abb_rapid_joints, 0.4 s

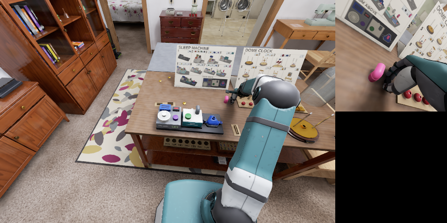R joints 18 43 84 15 0, 708 -198 15, 0 0 -100, 95 -32 0, 21, tips 15 29 125, 24 65 125, 7 65 126. Torso joints 485. Base. Head 7 50. Camera 17 182 653, 64 8 -76, 12 -99 0
MoveAbsJ [18.3,43.2,84.4,15.4,0.2], vmax, fine, tool0;
g_MoveTo 20.8;
Set_thumb [15.3,29.1,124.6];
Set_index [24.0,65.3,125.5];
Set_middle [6.7,64.6,125.6];
Set_torso [485.0];
Set_base [0.0,0.0,0.0];
Set_head [6.7,49.6];

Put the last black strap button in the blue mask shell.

g_MoveTo 0.0;
Set_thumb [15.4,34.0,124.2];
Set_index [24.1,56.7,125.6];
Set_middle [6.7,57.2,125.6];
Set_head [6.9,49.6];
